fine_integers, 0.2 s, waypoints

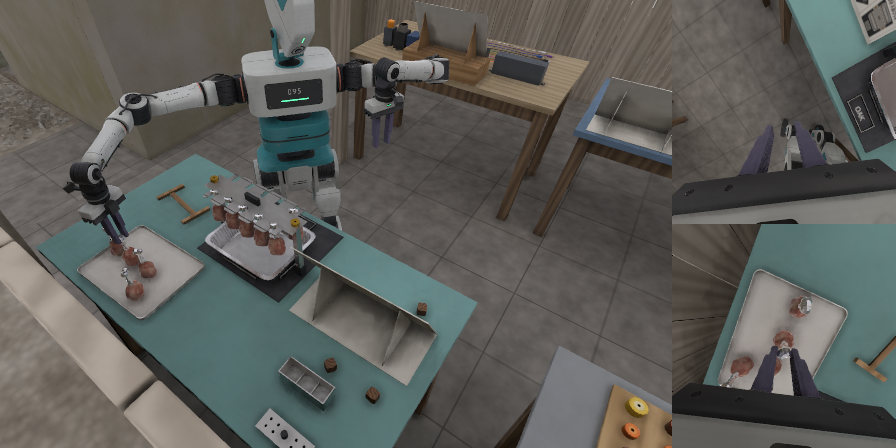R 444 -643 142, 0 0 -100, -84 54 0, 24. L 341 269 300, 0 0 -100, 33 -94 0, 38. Base. Camera 1490 -156 1091, -69 16 -70, 23 97 -1
44385,-64344,14158,15089,-27532,11,2359,34089,26856,30033,-30955,-5281,37,3827,0,0,0

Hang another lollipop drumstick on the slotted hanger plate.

44472,-63971,19064,17230,-26250,23,1957,34057,26891,30037,-30958,-5302,29,3827,-1,5,1
